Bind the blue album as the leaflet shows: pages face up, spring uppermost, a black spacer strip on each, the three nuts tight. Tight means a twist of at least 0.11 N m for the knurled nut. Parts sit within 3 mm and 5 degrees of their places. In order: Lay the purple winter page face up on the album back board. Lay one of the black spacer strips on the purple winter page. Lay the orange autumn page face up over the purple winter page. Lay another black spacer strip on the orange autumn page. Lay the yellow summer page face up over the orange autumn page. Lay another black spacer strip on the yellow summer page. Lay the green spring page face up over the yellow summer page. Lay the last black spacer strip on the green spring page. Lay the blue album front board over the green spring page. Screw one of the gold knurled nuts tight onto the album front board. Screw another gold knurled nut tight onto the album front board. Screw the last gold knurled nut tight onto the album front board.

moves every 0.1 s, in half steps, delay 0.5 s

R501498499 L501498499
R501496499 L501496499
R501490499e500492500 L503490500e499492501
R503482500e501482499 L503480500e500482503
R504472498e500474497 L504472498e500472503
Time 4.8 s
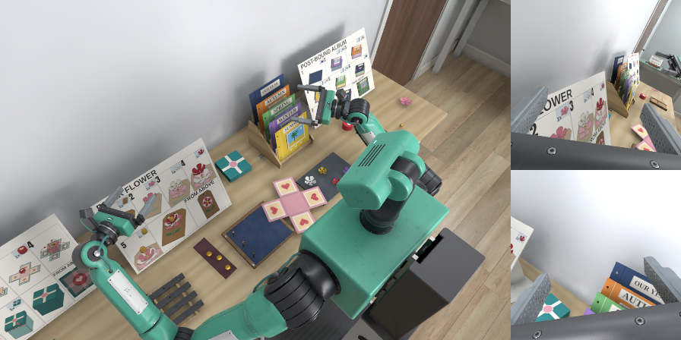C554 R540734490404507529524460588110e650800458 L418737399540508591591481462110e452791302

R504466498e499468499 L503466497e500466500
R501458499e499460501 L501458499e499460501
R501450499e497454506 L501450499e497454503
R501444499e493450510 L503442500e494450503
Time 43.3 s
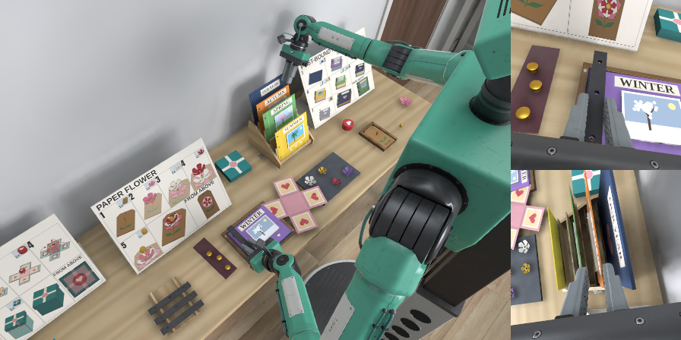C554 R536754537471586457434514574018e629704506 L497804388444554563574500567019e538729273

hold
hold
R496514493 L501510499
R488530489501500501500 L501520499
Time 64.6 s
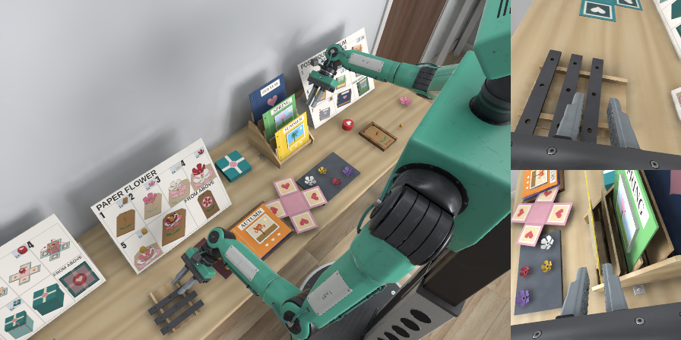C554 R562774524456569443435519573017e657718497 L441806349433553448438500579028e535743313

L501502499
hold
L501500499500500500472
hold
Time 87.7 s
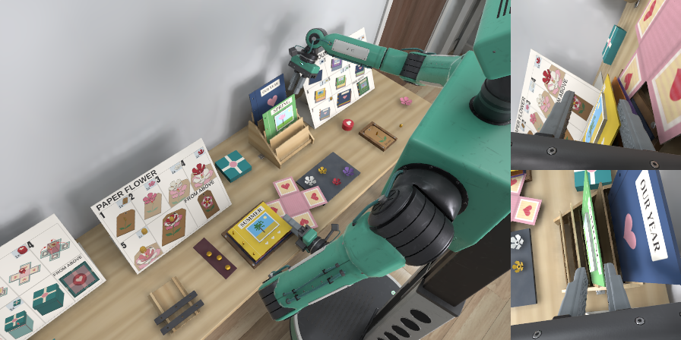C554 R543760530465586464433504574021e645709505 L532801410431504573517598510050e521737323

R500498497 L440460462527474489500
L435468464527472489500e502496460
L438480463524472489500e514502459
L441488461525472491500e524506457
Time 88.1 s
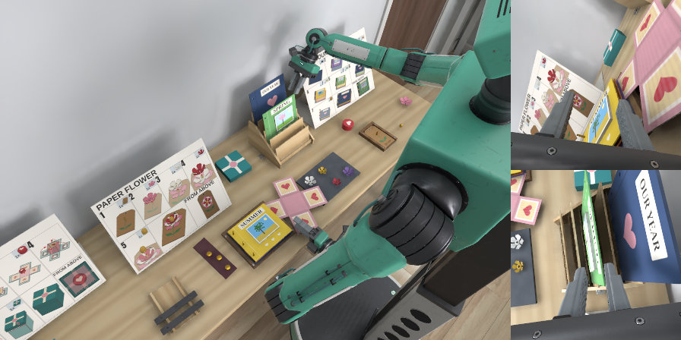C554 R544760530465586464433504574021e645709505 L541798405429503571518598513050e524739320

L441492461527472489500e524506463
L442494462527470489500e530508465
L441496463525472488500e523504472
L442498462525472488500e521504475
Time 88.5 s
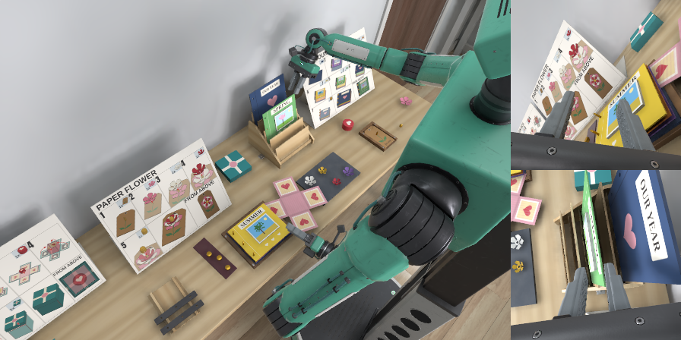C554 R543760530465586464433504574021e645709504 L531791397418498558521592532050e523737312

L440498462527472489500e523504478
L444498460525472491500
L445498462524472489500
L444498463525472488500
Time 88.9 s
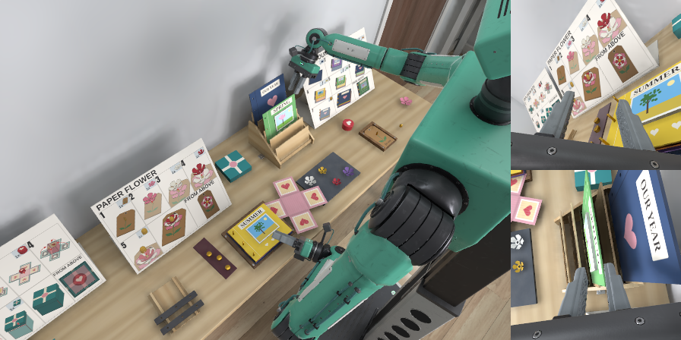C554 R544760530465586464433504574021e645709505 L519789389408496539518583553050e529738303

L444498463525472488500
L445498462527472489500e496496496
L445498462527472489500e491496497
L445498462525472488500e493496496
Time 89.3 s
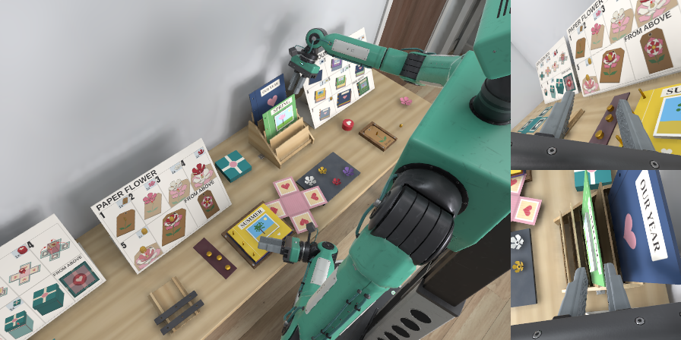C554 R543760530465586464433504574021e645709505 L506789381402497519512570570050e533739299

L445500462525472488500e496498496
L445500462524472489500e496496496
L448500465524472489500e494496497
L448500465527472489500e494496497
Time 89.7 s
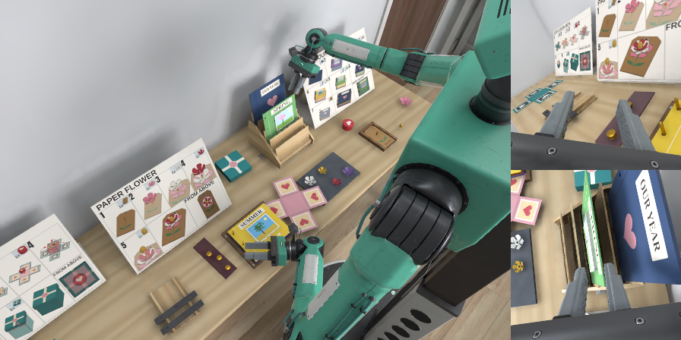C554 R543760530465586464433504574021e645709505 L495789374400504499501556583050e533739297

L448500465527472489500e497498497
L447500463527472489500e514506497
L448502465525472488500e516508498
L451502465525474488500e507504501
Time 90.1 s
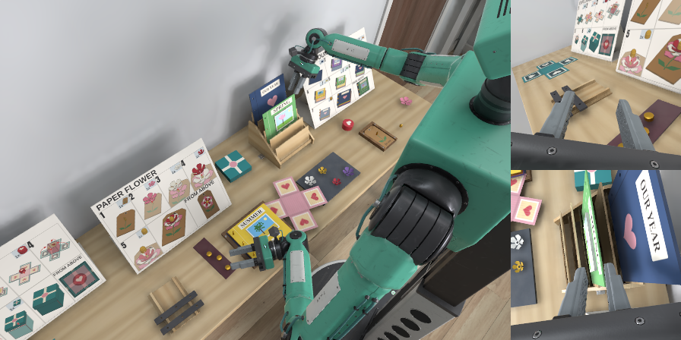C554 R543760530465586464433504574021e645709505 L483789366403513480487540591050e532738295

L448500467527474489500e510506507
L448502467525472491500e517510511
L450506466524472489500e523516519
L448512465525472488478e519514524
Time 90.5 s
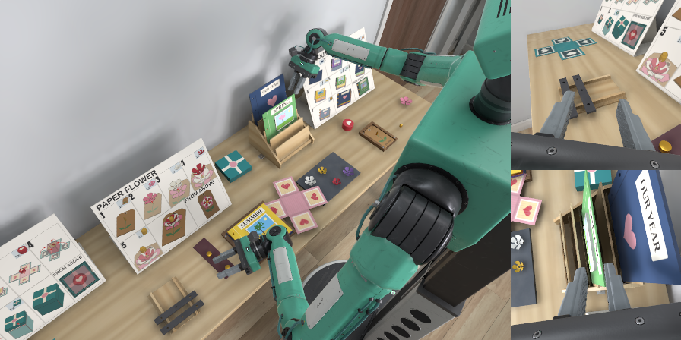C554 R543760530465586464433504574021e645709505 L472789359410526464470524592050e533737294

L451534465521478490500
L454558467517484494500e509514537
L465562475508490497500e512514539
L481552485
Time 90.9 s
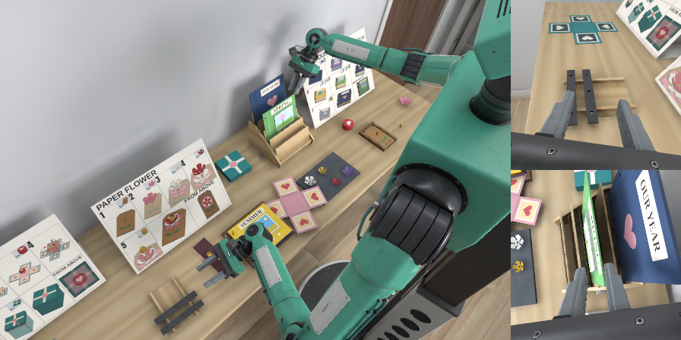C554 R543760530465586464433504574021e645709505 L461790352421540454454510588050e536739295

L493528493
hold
L501500499
hold
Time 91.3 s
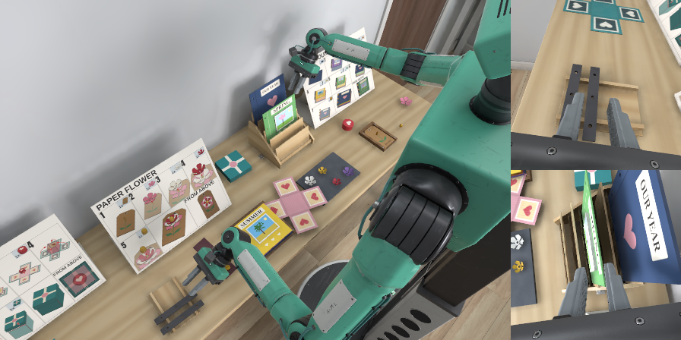C554 R543760530465586464433504574021e645709505 L451797345432552448440501580028e538741300

L501500499
L494508494
L486520489
L481528485
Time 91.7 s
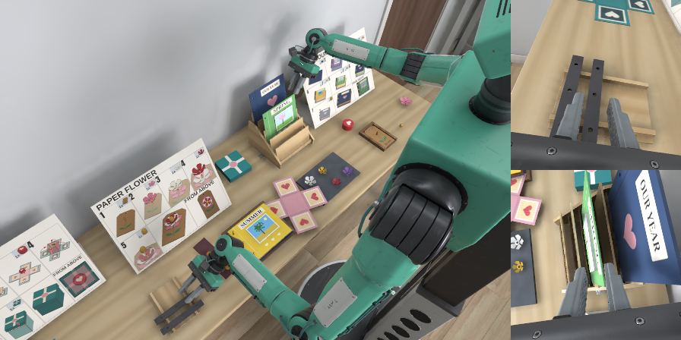C554 R543760530465586464433504574021e645709505 L448804343434553447438501579028e539743304

L483530486
L490528490
L496524493
L500514497
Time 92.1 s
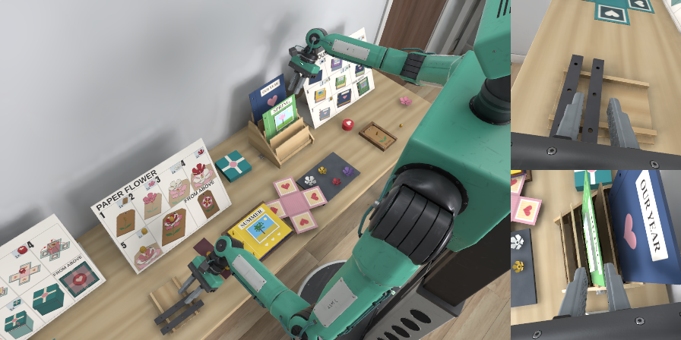C554 R544760530465586464433504574021e645709504 L447806342433553448438501579028e539743304

L500504497
hold
hold
L501498499503500500472
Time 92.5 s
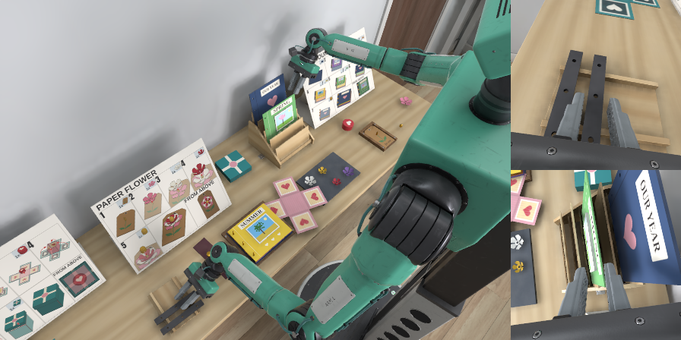C554 R543760530465586464433504574021e645709505 L444812340433553448438500579028e538743306

hold
L501500499500500500500
hold
L501492499e491498497
L501474499e493496485
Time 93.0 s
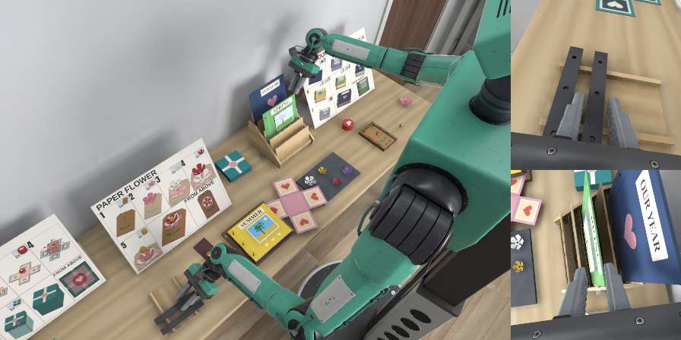C554 R543760530465586464433504574021e645709505 L444813340433553448438500579028e537743307

L503452500500502500500e499494475
L509440505500508500500e506494467
L519440512500516500500e510492460
L532458527500526500500e514492456
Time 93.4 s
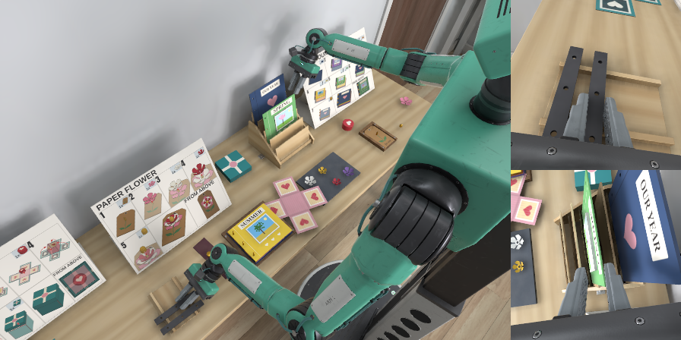C554 R544760530465586464433504574021e645709505 L444813340433553448438500579019e537743307

L541478536500534500500e516492454
L544494541500540500500e514492456
L544498541501540501500e512488459
L545500543501540501500e509488462
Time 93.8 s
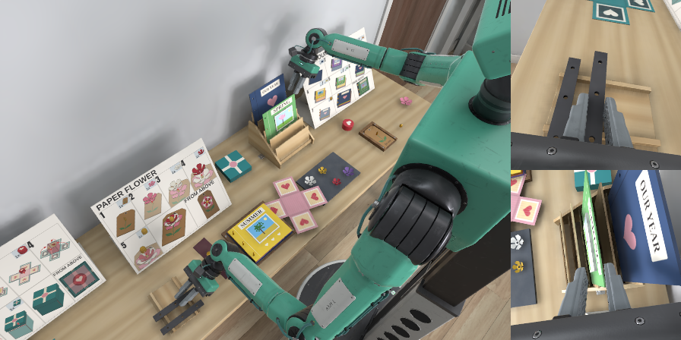C554 R543760530465586464433504574021e645709505 L444805341432554450440500580019e538742302

L546498541500538500500e505486463
L548500543500538500500e502486466
L548498543500540500500e498484468
L548500543500540500500e496484469
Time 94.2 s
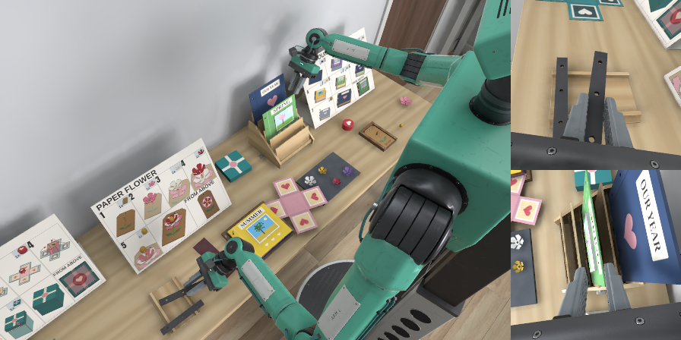C554 R544760530465586464433504574021e645709505 L452799348423554466460500592019e541740292

L549498541500540500500e494482472
L549498541500540500500e491482475
L551498542500540500500e489482476
L551500542503540500500e488484481
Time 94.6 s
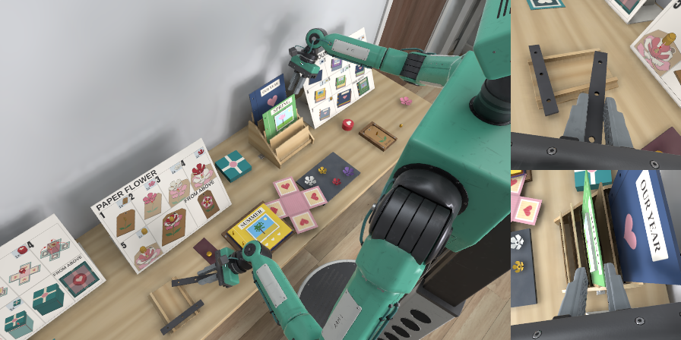C554 R543760530465586464433504574021e645709505 L461799357416554489487500599019e543737284

L551498542503540500500e485484483
L552500541500540500500e483486486
L552498541500540500500e480486489
L553498542500540500500
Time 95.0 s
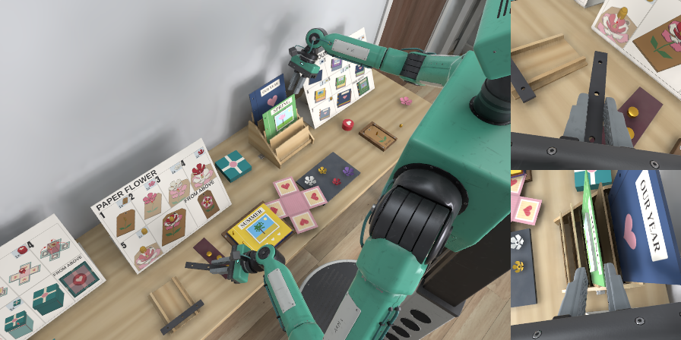C554 R543760530465586464433504574021e645709505 L471799366417554513516500599019e542733277

L551498540500538500500
L552498538500538500500
L548502534500534500500
L535514525501524499500
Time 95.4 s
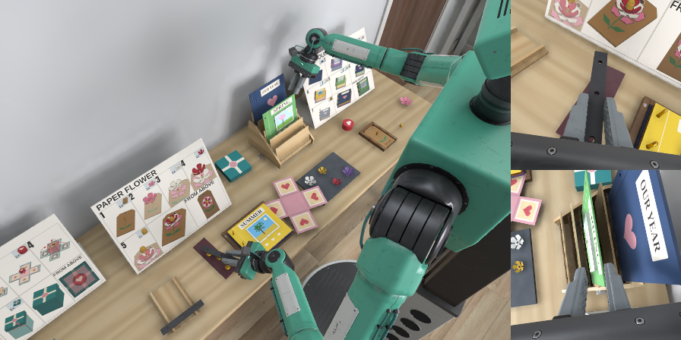C554 R543760530465586464433504574021e645709504 L481800376424554536543500590019e540730273

L520520514501514499500
hold
L503502500500502500500
hold
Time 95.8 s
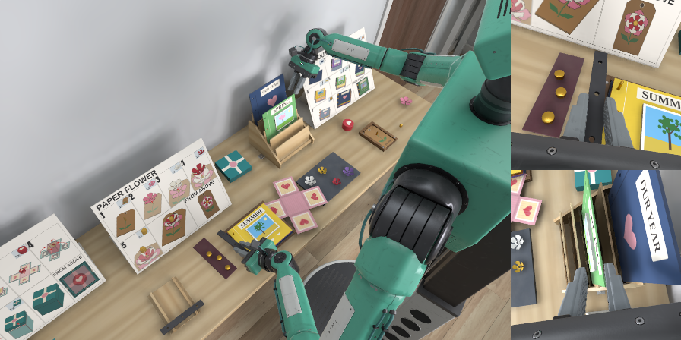C554 R543760530465586464433504574021e645709505 L492799385437554556566500575019e536728272

hold
L500502497
L501506499
L501512499
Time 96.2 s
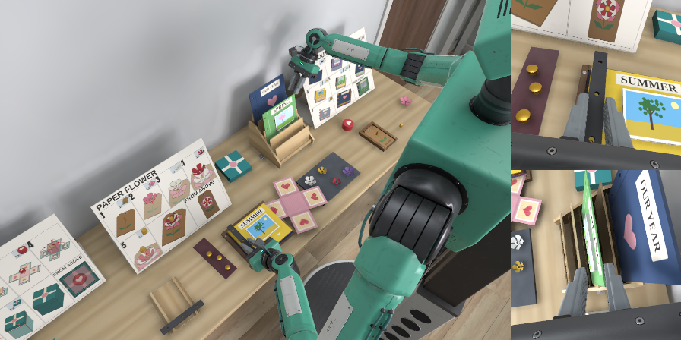C554 R543760530465586464433504574021e645709505 L497803388445554563575499566019e536728273

L501514499
L501514499
L501512499
hold
L501502499
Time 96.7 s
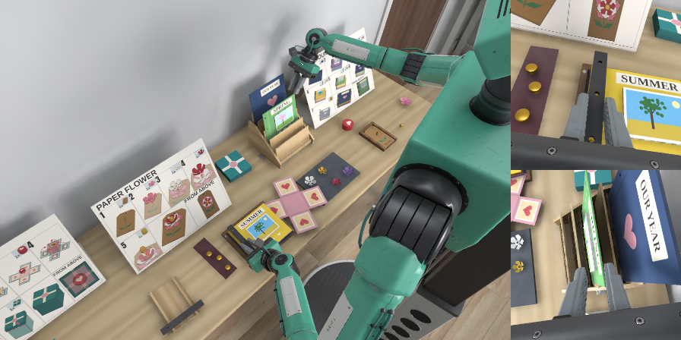C554 R543760530465586464433504574021e645709505 L497804388445554563575499566019e536728273

hold
hold
R493510496 L500506497
R486524492 L500516497
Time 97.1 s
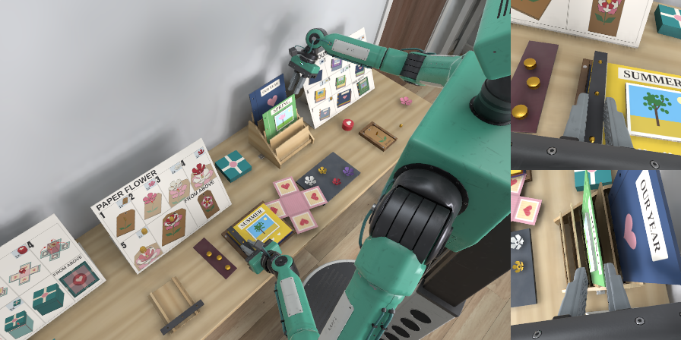C554 R543760530465586464433504574021e645709505 L497807388445554563575499566019e537730274

R481534488501500499500 L501514499
R483534486e476518485 L501506499500500500510
R484532485
R490530482
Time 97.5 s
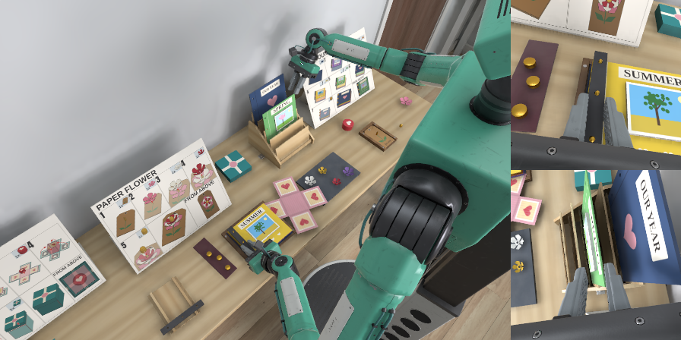C554 R543760530465586464433504574021e645709505 L497807388445554563575499566019e538730274

R501516482
R512502478 L501496499
R519494477 L503478497e484488493
R519494477 L506458494500500503500e478480485
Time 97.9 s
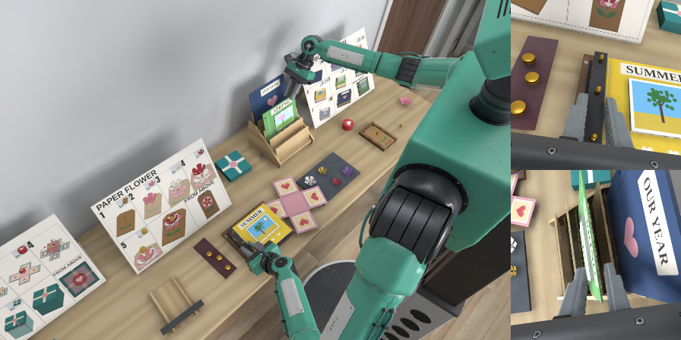C554 R540767527465587464433504574021e641712503 L497809388445554563575499566029e539731275

R518496481 L513444495500502508500
R514496483500500500479 L523440499499502516500
R510496490 L530452506498504526500
L539470515498506534500
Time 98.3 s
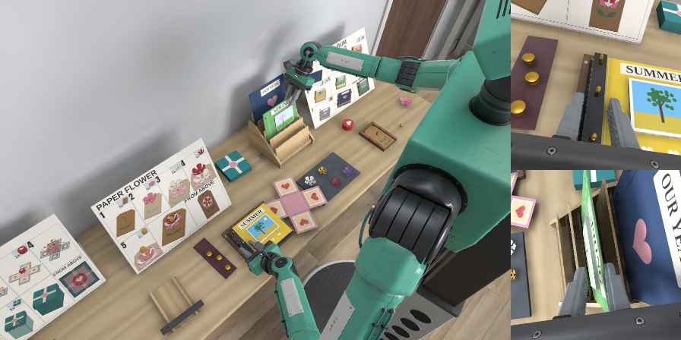C554 R540770524465587464433504574021e641714501 L497809388445554563575499566029e539731275

L542482520497506538500
L540486519497506538500
L540484519497506538500
R500496497 L541484517498506537500
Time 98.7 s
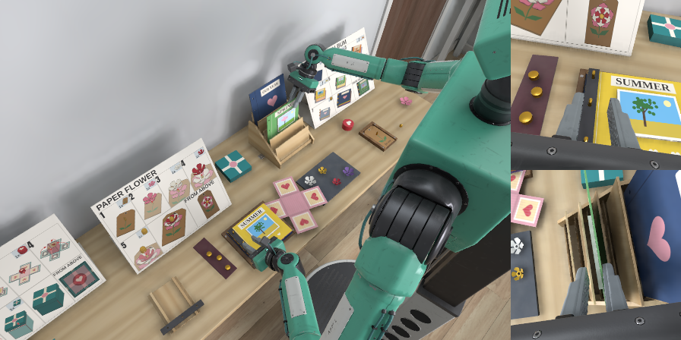C554 R543770520465587465433503574006e646715500 L500797388442550564576506565029e537727271

R500480497 L543484519498506537500
R501458499 L541484517497506538500e515518525
R503432497 L542480520498506540500
R503414494 L540480522498506537497
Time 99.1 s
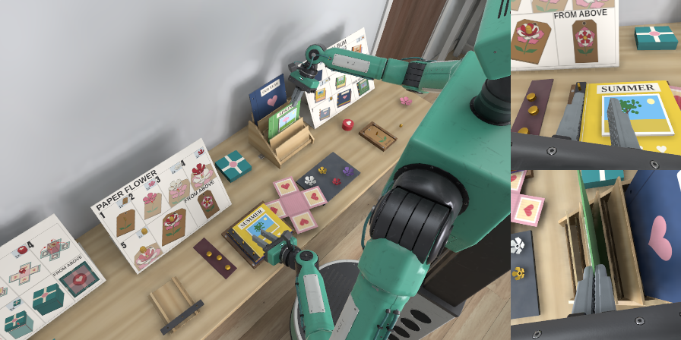C554 R543770520465587465433503574001e647715500 L508794392433535565574528561029e545732273

R503398494 L542482523498506537500
R504390493e501474520 L540480524498506537500
R503384491 L542478526497508538500
R501392484496502499500 L539478526497506538500
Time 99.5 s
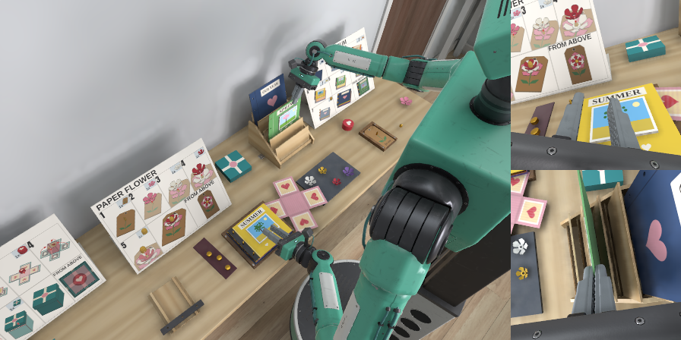C554 R544764520465587465433504574001e647714501 L516790396429518568566549557029e550736277

R491422463487506490500 L539480526497506538500
R481462441478508482500 L539480529498506537500
R472502424474510478500 L538478530498508537500
R471526420471512475500 L536478532498506537500
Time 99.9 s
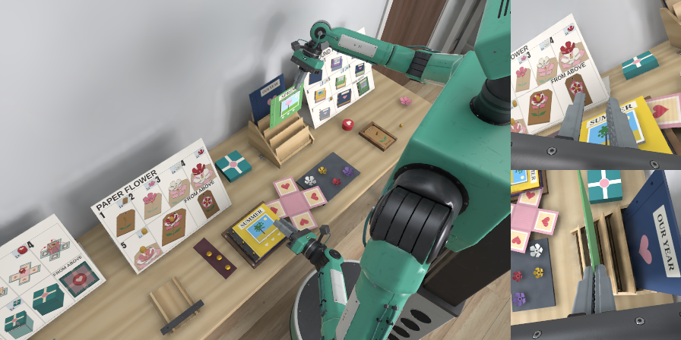C554 R544743519465587465433503574001e649708506 L525786402429500571553566553026e553739283

R471538420470514477500 L538478530497506538500
R470538422470514477500e451534470 L542478531497506538500
R471538423471514478500e451534467 L539478529497506535500
R471536423472512477500e452532466 L539480529498506534500
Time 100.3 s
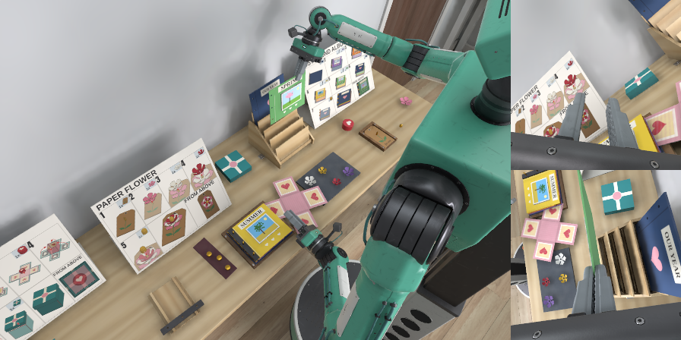C554 R542730511471586457437517576001e645704508 L533782408435483574535580549026e555742289

R470536422472512477500 L530484523498506528500
R470536422471514478500 L522488515499504521500
R471536423471514478500 L513492507497502511500
R471536423471514475500
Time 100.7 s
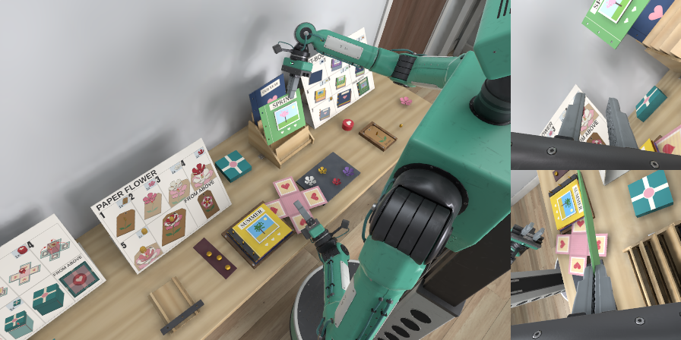C554 R535738495481579442450543575001e635710503 L541778416445469577514588545026e555745295

R468534423471512475500
R468534423471512478500
R468534426473514480500
R471532434475512479500e465524453
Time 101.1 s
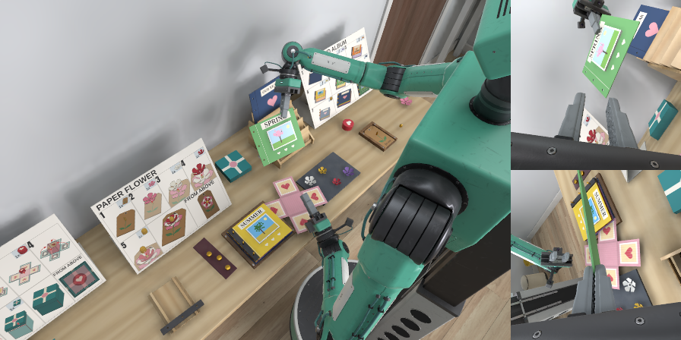C554 R530745481487570430464563569001e627717496 L546775420454461580500590544026e555746300

R477522448480510484500
R485514464486506489500
R494508480
R500502492499502499500
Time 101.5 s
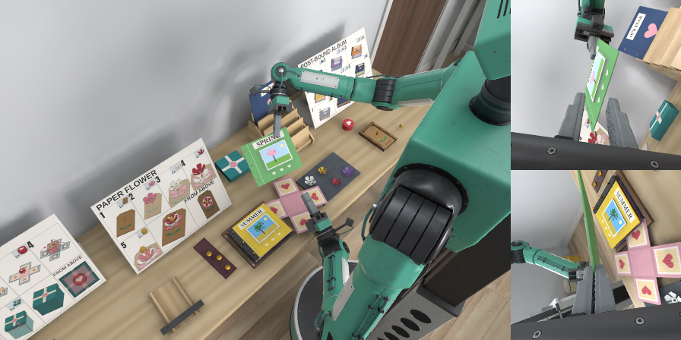C554 R523754463491553416485583554001e619722487 L547775420454461580499590543026e555746300

hold
hold
Le486498506
L501498499e462496517
